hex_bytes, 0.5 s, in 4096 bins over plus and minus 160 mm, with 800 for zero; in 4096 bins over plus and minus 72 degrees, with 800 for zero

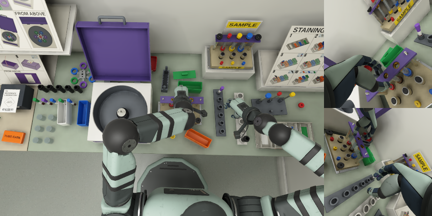R 286 856 203, -1 100 0, -40 -1 92, 32, tips 12 17 105, 20 61 105, 6 61 106, -8 34 55. L 88 886 268, 1 100 0, -2 0 -100, 43, tips 12 -12 105, 20 -67 105, 5 -67 105, -8 -34 55. Base. Camera 1036, 0 97 25, 100 0 0

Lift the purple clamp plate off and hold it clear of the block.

8008008008008008009BB8008008008008008008008008008008008008087EE89B800800800766800800800800800800800800800800800800800800800
